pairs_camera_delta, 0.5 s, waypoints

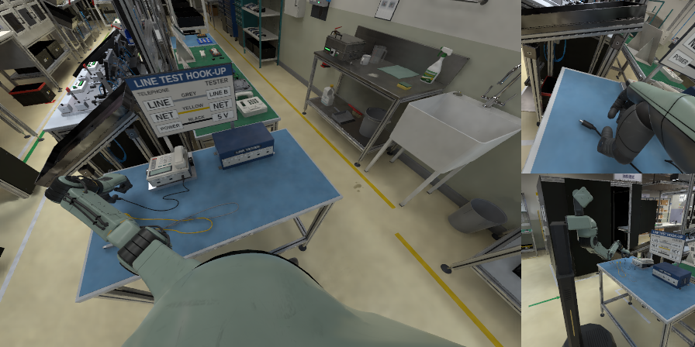R -640 95 792, -14 62 77, 10 -77 63, 9, tips 22 36 128, 23 77 130, 8 53 89, -14 48 80. Base. Head -12 50. Camera 716, 0 -64 -77

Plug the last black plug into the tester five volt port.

position x=-27 y=+30 z=+38 rotation rx=+0.4 ry=-0.2 rz=-0.4 grip=+1 thumb thumb_x=+0 thumb_y=-1 thumb_z=+0 index index_x=+0 index_y=+0 index_z=+0 middle middle_x=+0 middle_y=+0 middle_z=+0 ring ring_x=+0 ring_y=+0 ring_z=+0 | base forward=+0 left=+0 turn_left=+0.0
